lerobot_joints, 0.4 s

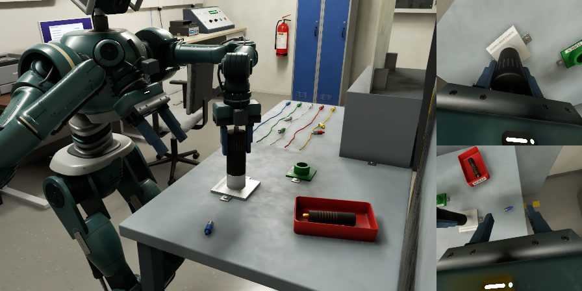R joints 52 61 -26 137 -117 101 51, 430 -265 208, 64 3 -77, 5 -100 0, 66. L joints 93 5 -87 77 -88 94 -158, 472 -42 116, 0 0 -100, 77 64 0, 49. Torso joints 392. Base. Camera 845 -855 494, -43 82 -38, 89 46 -1
{"right_j1.pos": 52.0, "right_j2.pos": 61.3, "right_j3.pos": -26.2, "right_j4.pos": 136.6, "right_j5.pos": -117.1, "right_j6.pos": 100.8, "right_j7.pos": 51.1, "right_grip.pos": 60, "left_j1.pos": 93.0, "left_j2.pos": 4.9, "left_j3.pos": -87.2, "left_j4.pos": 76.7, "left_j5.pos": -87.8, "left_j6.pos": 93.9, "left_j7.pos": -158.2, "left_grip.pos": 45, "t1.pos": 391.6, "forward.pos": 0.0, "left.pos": 0.0, "turn_left.pos": 0.0}

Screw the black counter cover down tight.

{"right_j1.pos": 52.0, "right_j2.pos": 61.3, "right_j3.pos": -26.2, "right_j4.pos": 136.6, "right_j5.pos": -117.1, "right_j6.pos": 100.8, "right_j7.pos": 51.1, "right_grip.pos": 60, "left_j1.pos": 93.0, "left_j2.pos": 4.9, "left_j3.pos": -87.1, "left_j4.pos": 76.7, "left_j5.pos": -87.7, "left_j6.pos": 93.9, "left_j7.pos": -159.1, "left_grip.pos": 64, "t1.pos": 391.6, "forward.pos": 0.1, "left.pos": 0.0, "turn_left.pos": 0.0}
